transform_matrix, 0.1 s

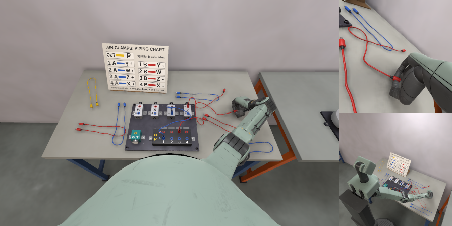R 654 -423 1, 0 0 -100, 99 12 0, 1, tips 21 41 128, 25 68 130, 8 54 76, -13 52 68. Base. Head 0 56. Camera 101 0 810, 56 0 -83, 0 -100 0
matrix: -0.125 0.992 0.003 0.654 0.992 0.125 0.003 -0.423 0.002 0.003 -1.000 0.001; gripper: 0.001; thumb: 0.021 0.041 0.128; index: 0.025 0.068 0.130; middle: 0.008 0.054 0.076; ring: -0.013 0.052 0.068
base: 0.000 0.000 0.000
head: 0.001 0.977

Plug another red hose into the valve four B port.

matrix: -0.125 0.992 0.003 0.654 0.992 0.125 0.002 -0.423 0.002 0.003 -1.000 0.001; gripper: 0.002; thumb: 0.022 0.040 0.128; index: 0.025 0.069 0.130
